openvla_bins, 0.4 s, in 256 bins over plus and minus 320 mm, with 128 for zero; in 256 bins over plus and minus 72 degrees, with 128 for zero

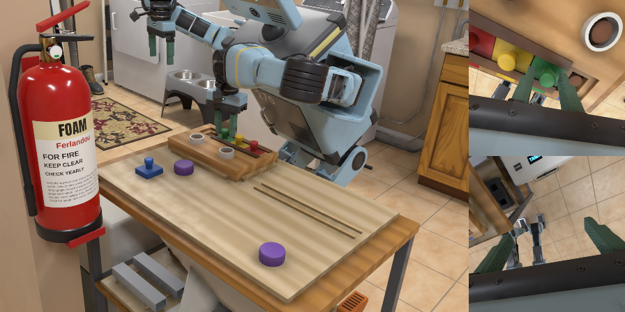R -242 -329 1569, -5 90 43, -58 -38 72, 110. L -27 -73 1395, -5 90 43, -86 -26 44, 36. Base. Camera 1415, 5 -90 -44

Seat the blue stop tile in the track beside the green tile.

128 128 128 128 128 128 255 127 119 122 128 128 128 84 128 128 128
